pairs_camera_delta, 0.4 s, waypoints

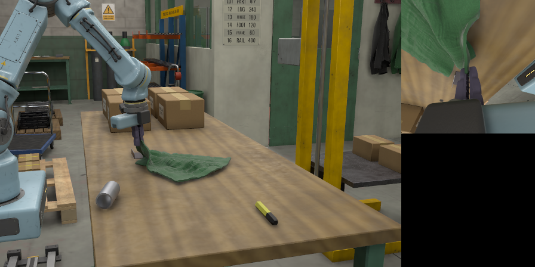R -179 22 1280, 5 96 27, -71 22 -67, 3. Base. Camera 369, 0 -98 -21

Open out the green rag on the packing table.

position x=+20 y=-20 z=-96 rotation rx=-0.3 ry=-28.7 rz=-6.3 grip=-2 | base forward=+0 left=+0 turn_left=+0.0
